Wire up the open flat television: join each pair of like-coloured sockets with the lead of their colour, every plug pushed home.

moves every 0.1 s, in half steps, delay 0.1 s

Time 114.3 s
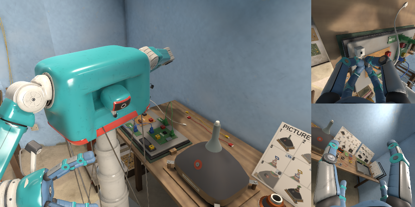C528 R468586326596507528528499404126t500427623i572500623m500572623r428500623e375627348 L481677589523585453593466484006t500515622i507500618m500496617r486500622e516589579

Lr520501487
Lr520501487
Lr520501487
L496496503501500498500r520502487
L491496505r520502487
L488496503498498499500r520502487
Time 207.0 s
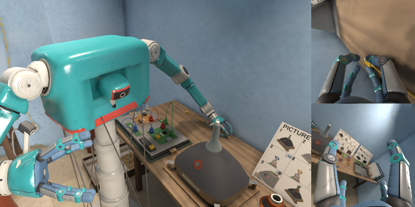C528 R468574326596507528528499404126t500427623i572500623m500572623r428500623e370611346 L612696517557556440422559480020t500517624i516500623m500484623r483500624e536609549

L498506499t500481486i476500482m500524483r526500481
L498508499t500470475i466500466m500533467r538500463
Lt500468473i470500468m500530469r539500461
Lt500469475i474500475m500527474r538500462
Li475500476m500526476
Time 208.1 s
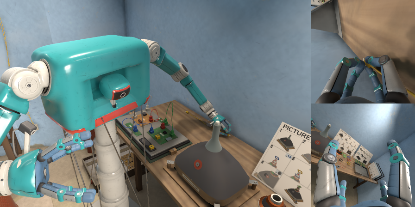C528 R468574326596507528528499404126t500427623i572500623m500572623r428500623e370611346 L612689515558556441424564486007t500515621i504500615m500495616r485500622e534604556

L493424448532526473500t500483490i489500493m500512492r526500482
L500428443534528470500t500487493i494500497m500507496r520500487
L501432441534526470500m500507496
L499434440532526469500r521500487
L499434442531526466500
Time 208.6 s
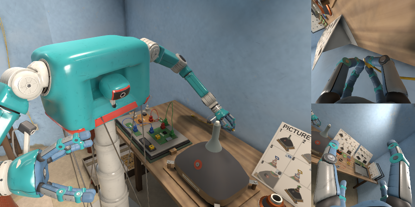C528 R468574326596507528528499404126t500427623i572500623m500572623r428500623e370611346 L611670499559558445446580527009t500515622i505500616m500493617r484500622e534595563

L496436443532524464500
L491438443531522462500
L484440444531522462500
L476444447531520462500
L466450449529520461500
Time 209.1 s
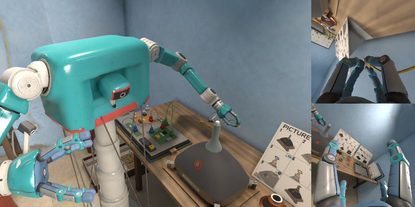C528 R468574326596507528528499404126t500427623i572500623m500572623r428500623e370611346 L608653484568552448485579560009t500515622i505500616m500493617r484500622e534593564

L445462452530522463500e497504501
L423474457531522466500e492504503
L402488465530522468500e477516507
L385500473530522470500e467524509
L380508479526522472500e463528509
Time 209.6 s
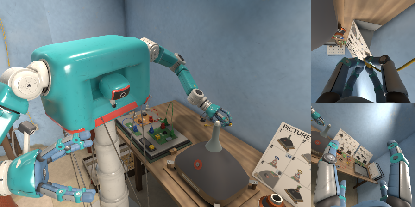C528 R468574326596507528528499404126t500427623i572500623m500572623r428500623e370611346 L585648473573545448522557579009t500515622i505500616m500493617r484500622e529597565

L380510483525522474500
L379512485526522477500
L381512486525520479500
L381516491525522479500
L380518497527524480500
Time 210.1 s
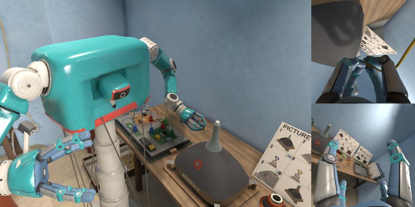C528 R468574326596507528528499404126t500427623i572500623m500572623r428500623e370611346 L552652469571542443549528582009t500515622i505500616m500493617r484500622e516605567

L382520507530526479500e455514507
L387524520533528480500e461500513
L401526537535530481500e472480522
L417526554537534482500
L434526566538536485500
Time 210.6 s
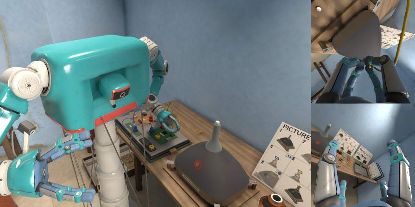C528 R468574326596507528528499404126t500427623i572500623m500572623r428500623e370611346 L523659476563549439573492568009t500515622i505500616m500493617r484500622e507602572

L447522570536536488500
L455520572537536491500
L462520573537536491500
L462518571536538495500
L460522567536538499500
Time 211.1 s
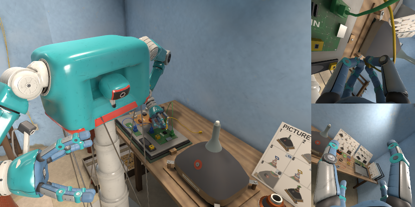C528 R468574326596507528528499404126t500427623i572500623m500572623r428500623e370611346 L510665496546565440589467531009t500515622i505500616m500493617r484500622e513586578

L456536557536540504500
L455548545532540506500
L468542525523534508500
L483528508516524508500
L496514500509512504500t500487493i493500495
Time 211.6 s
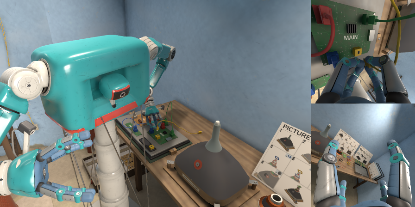C528 R468574326596507528528499404126t500427623i572500623m500572623r428500623e370611346 L500676506523582447594468492009t500515622i505500616m500493617r484500622e519583577

Lt500484492i492500495m500510494r522500487
hold
L498498499499500502500
L500498500
L500498500500500500500
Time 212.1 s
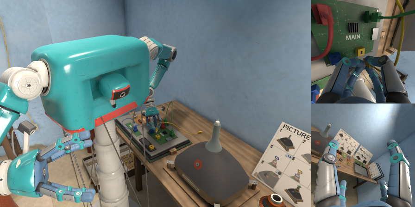C528 R468574326596507528528499404126t500427623i572500623m500572623r428500623e370611346 L500677506521583448595470490009t500515622i505500617m500493617r484500622e520583576

L500498500
L502502501501502498500
L504506502503504499500
L505506503503504499500
L505506503
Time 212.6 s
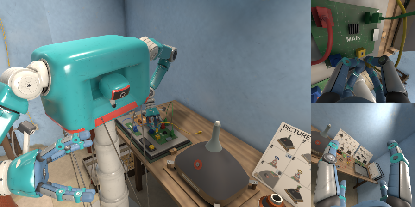C528 R468574326596507528528499404126t500427623i572500623m500572623r428500623e370611346 L501678506521583449594469487009t500515622i505500617m500493617r484500622e520584576

L505506503504502497500
L506508501504504497500
L506508501503504499500
L505506503501504498500
L502504501501502498500
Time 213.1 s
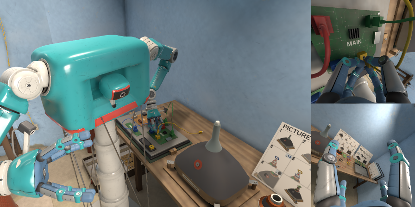C528 R468574326596507528528499404126t500427623i572500623m500572623r428500623e370611346 L502680507521584450593467484009t500515622i505500617m500493617r484500622e521585575

L501504498
L500502496
L500502496e504508495
L498502495e504508495
L497502496
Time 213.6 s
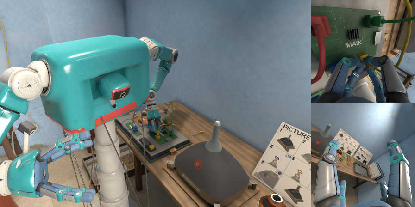C528 R468574326596507528528499404126t500427623i572500623m500572623r428500623e370611346 L502682506521584450593467484009t500515622i505500617m500493617r484500622e521587574

L497502496
L499504497
L500504496
L498502495
L500498500t500479487i486500490m500516489r529500481
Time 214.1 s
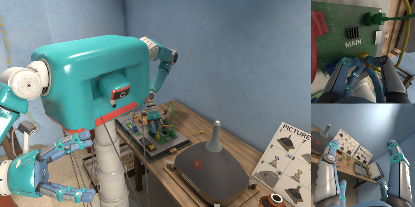C528 R468574326596507528528499404126t500427623i572500623m500572623r428500623e370611346 L502683505521584450593467484009t500515622i505500617m500493617r484500622e521588574

Lt500477485i483500487m500519486r532500478
L499498502
Lr532500477
hold
hold
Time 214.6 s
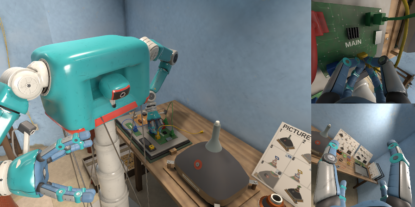C528 R468574326596507528528499404126t500427623i572500623m500572623r428500623e370611346 L502683505521584450593467484007t500514622i504500616m500494617r483500622e521588574

L498498499499502502500t500479487i485500489m500517488r531500479
L498500499499504502500t500485492i492500495m500510494r524500486
L497500501
L495500502t500483490i489500493m500513492r527500484
L496500503t500479487i485500489m500517488r531500480
L500502504t500476483i481500484m500521483r535500474
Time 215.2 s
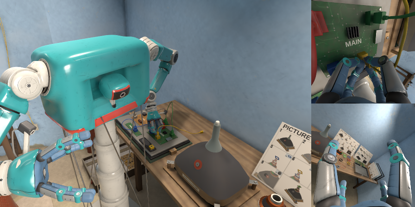C528 R468574326596507528528499404126t500427623i572500623m500572623r428500623e370611346 L501683505520584449593468482008t500514622i504500617m500493617r484500622e521588574

L503502504t500473480i477500480m500525479r538500469
L504502502t500471477i475500476m500527475r541500464
L502502501t500469474i473500471m500530470r543500458
L498502499m500530471
L498502499500502500500i473500472
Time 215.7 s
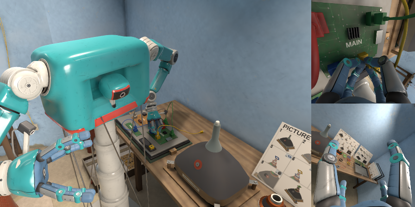C528 R468574326596507528528499404126t500427623i572500623m500572623r428500623e370611346 L502683505519584449593468482006t500513621i502500616m500494617r483500622e521588574

L500504500
hold
hold
L500498500504506495500
L501494503507510490500
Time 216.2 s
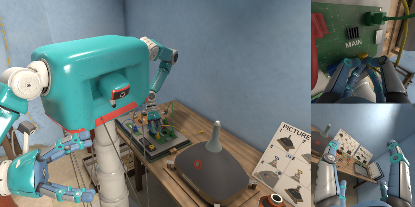C528 R468574326596507528528499404126t500427623i572500623m500572623r428500623e370611346 L502683505519584449593467481006t500513621i502500616m500494617r483500622e522587574

L501494503505508494500t500471477i476500475m500528475r542500462
L498498504504506497500t500476483i481500483m500522482r537500471
Lt500481488i488500490m500516489r530500480
L499502502t500483491i491500493m500513493r527500484
L497502501t500480488i486500489m500517489r531500479
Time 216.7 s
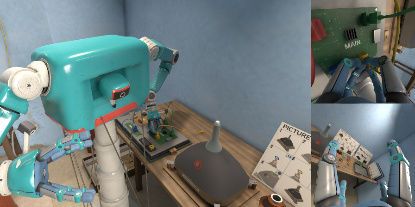C528 R468574326596507528528499404126t500427623i572500623m500572623r428500623e370611346 L502683506520585451590464475007t500513622i502500616m500493617r483500623e522588574

L496502503t500477484i482500484m500522483r535500473
Lt500473480i478500479m500526478r539500468
L500500504t500471477i475500475m500528474r541500463
L503500504t500469474i473500471m500531470r544500458
hold
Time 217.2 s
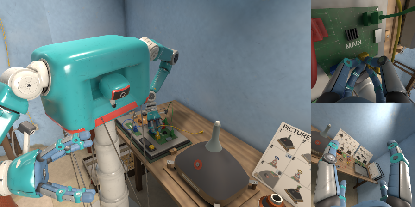C528 R468574325596507528528499404126t500427623i572500623m500572623r428500623e370611346 L502683506520585451590464475006t500513622i502500616m500494617r483500623e522588574

L501502503
L499502502
L499502502500502500500
L499504502
hold
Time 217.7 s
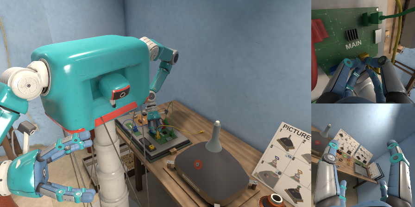C528 R468574326596507528528499404126t500427623i572500623m500572623r428500623e370611346 L502683506520584450590464474006t500512622i502500616m500494617r483500623e522588574

hold
L500506500
L500510500500502500500
L500514500
L500514500502502501500
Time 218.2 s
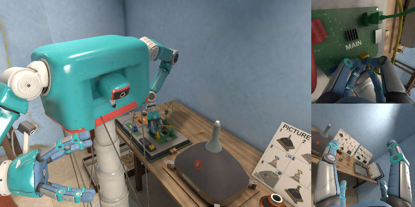C528 R468574326596507528528499404126t500427623i572500623m500572623r428500623e370611346 L502684506520584449589463474005t500512621i502500616m500494617r483500623e522588574

L500514500502504501500
L500514500
L500516500
L500518500
hold
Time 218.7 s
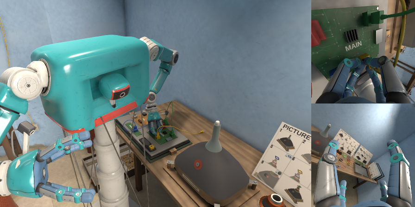C528 R467574325596507528528499404126t500427623i572500623m500572623r428500623e370611346 L502685505520584449589463473005t500512621i502500616m500494617r483500623e522589573

L499516502
L498510504
L498504504
hold
L498504504
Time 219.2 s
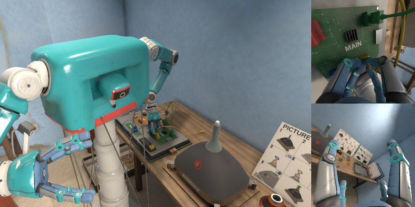C528 R468574325596507528528499404126t500427623i572500623m500572623r428500623e370611346 L502685505519584450589463473005t500512621i502500616m500494617r482500623e522589573

hold
hold
L500498500500500500500
hold
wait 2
L500498500500500500500
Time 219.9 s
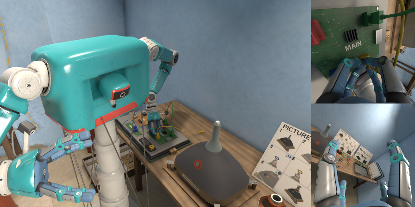C528 R468574326596507528528499404126t500427623i572500623m500572623r428500623e370611346 L502684505520584450589463473005t500512621i502500616m500494617r483500623e522589573

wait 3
Lt500471476i475500473m500530472r544500459
Lt500480485i484500485m500521484r535500473
Lt500497497i505500501m500500501r513500493
Lt500510502i520500507m500485506r496500500
Lt500511502i520500507m500482506r494500500
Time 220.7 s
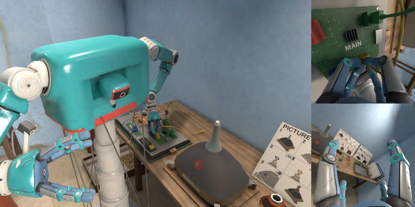C528 R468574326596507528528499404126t500427623i572500623m500572623r428500623e370611346 L502684505520584450589463473012t500515621i507500618m500490619r482500623e522589573

Lt500511502i516500505m500482505r494500500
Lt500506501m500486503r495500500
Lt500501500r498500500
L499492502r500500501
L496470505500502500500t500498500m500498500r501500500
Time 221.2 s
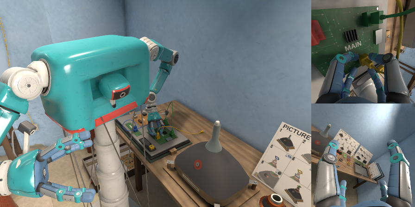C528 R468574326596507528528499404126t500427623i572500623m500572623r428500623e370611346 L502684505520584450589463473040t500524623i523500623m500471624r476500623e522588573

L491444509497504496500m500501500r501500500
L488420512491504487500m500503499
L486408507483506474500m500506499
L499418484474508466500
L516436457469508461500
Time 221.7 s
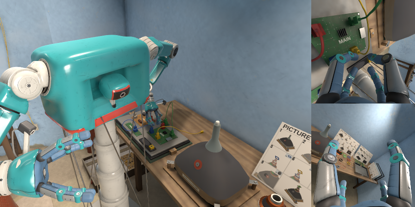C528 R468574326596507528528499404126t500427623i572500623m500572623r428500623e370611346 L500664505530574440580446474035t500523623i523500623m500475624r476500623e520577578

L533452429469510461500
L546466411472512465500m500501500
L563492412490516469500e521550474
L579516425510518474500e542542467
L585530449528518478500e555524464
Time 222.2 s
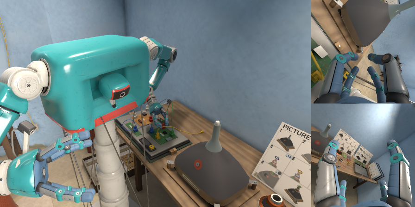C528 R468574326596507528528499404126t500427623i572500623m500572623r428500623e370611346 L516659484540553426555421473033t500523623i523500623m500477623r476500623e523587574

L583536473540518481500
L576532489545518484500
L570528502549516485500
L566524515552514487500
L562522527552514489500
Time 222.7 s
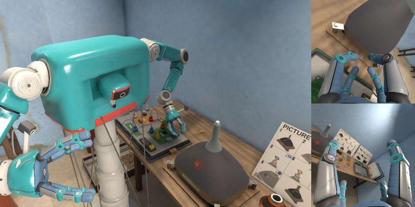C528 R468574326596507528528499404126t500427623i572500623m500572623r428500623e370611346 L537668482540575447536434434033t500523623i523500623m500477623r476500623e539585563

L559520539551516491500
L558520547551516491500
L554520554549516490500
L552520560551514491500
L551520561551514491500
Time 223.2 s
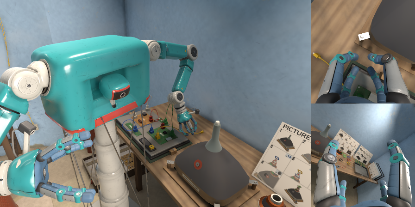C528 R468574326596507528528499404126t500427623i572500623m500572623r428500623e370611346 L553674496542588481519470407033t500523623i523500623m500477623r476500623e549579557

L549520560549516490500
L546522561549516490500
L542522562549516490500
L535526558550516488500
L528530553550516488500
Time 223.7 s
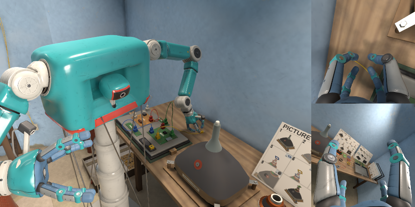C528 R468574326596507528528499404126t500427623i572500623m500572623r428500623e370611346 L565681514551585515504515401033t500523623i523500623m500477623r476500623e552582551

L517534543548516487500
L506536534545516488500
L497528521536514488500
L493516510524510491500
L494506504511504494500
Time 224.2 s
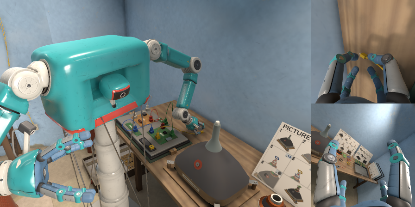C528 R468574326596507528528499404126t500427623i572500623m500572623r428500623e370611346 L567689522562569536494550414033t500523623i523500623m500477623r476500623e551595544

hold
L500498500500500500500
L500498500
L501500503
L507506512502502496500
L518512522506502492500
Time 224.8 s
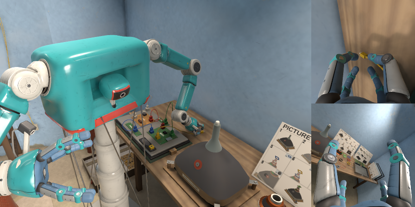C528 R468574326596507528528499404126t500427623i572500623m500572623r428500623e370611346 L568690524564567537495552415033t500523623i523500623m500477623r476500623e551596543

L528518526508502488500
L531520523505502489500
L523520517503500495500
L513518510
hold
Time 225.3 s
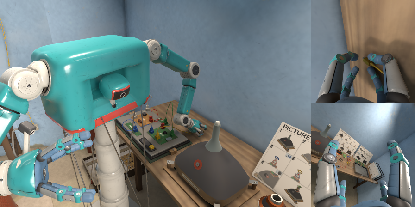C528 R468574326596507528528499404126t500427623i572500623m500572623r428500623e370611346 L574695529569561540498556417032t500522623i523500623m500477623r478500622e550600542

L502502501500500500500
Lr498500501
Lt500502501
Lt500497501i495500500m500506500r503500501
Lt500496501
L501502503t500496500r504500500
Lt500495500i495500500m500506500r504500500
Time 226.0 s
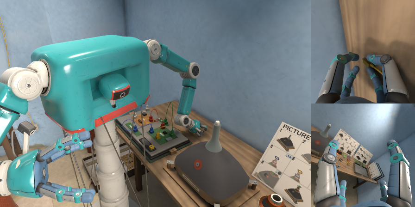C528 R468574326596507528528499404126t500427623i572500623m500572623r428500623e370611346 L575696529569561540498557418024t500518623i519500623m500481624r481500623e550601542

Lt500495500i495500500m500506500r504500500
Lt500495500i495500500m500506500r504500501
Lt500498500i495500500m500506499r500500501
Lt500500499i495500500m500506500r499500500
Li495500500m500506500
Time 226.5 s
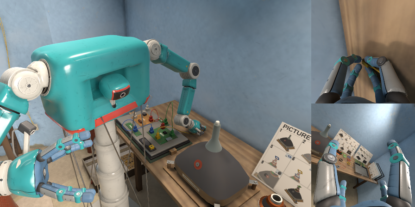C528 R468574326596507528528499404126t500427623i572500623m500572623r428500623e370611346 L575696529569561540498557418012t500514624i513500623m500488623r484500624e549601542

Li495500500m500505500
Li494500500m500506500
Li494500500m500505499
Li495500499m500503499r501500500
Lt500486492i478500484m500523483r522500487
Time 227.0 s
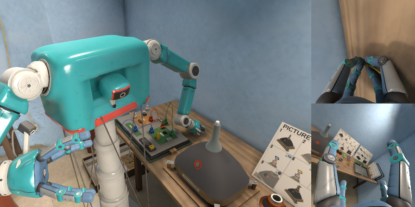C528 R468574326596507528528499404126t500427623i572500623m500572623r428500623e370611346 L575696529569560540498557418009t500515623i508500625m500493625r483500623e549601542

Lt500474482i464500465m500537464r537500471
Lt500468473i460500450m500542448r541500458
Lt500475481i465500463m500537461r535500470
Lt500479485i469500470m500533468r530500476
Lt500479486
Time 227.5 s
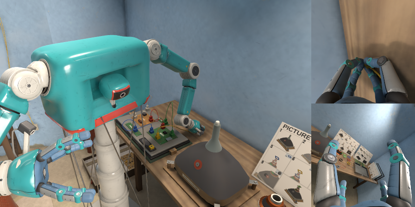C528 R468574326596507528528499404126t500427623i572500623m500572623r428500623e370611346 L575696529569561540498557418002t500511621i505500622m500495623r488500621e549601542

hold
L500496500
hold
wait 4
L497472496495502502500
L493444490487502505500
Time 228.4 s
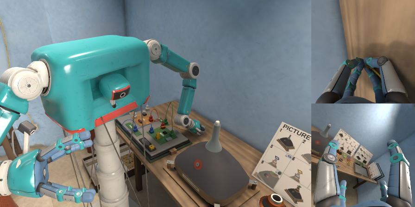C528 R468574326596507528528499404126t500427623i572500623m500572623r428500623e370611346 L575695529569561539498556417003t500511621i505500622m500495623r488500621e550598543

L489428466474504514500
L481426441464508525500
L465434424461510531500t500478484i467500468m500535466r532500474
L447448415461512531500t500475481i465500462m500537460r535500469
L431466417460512528500i465500463m500537461r535500470
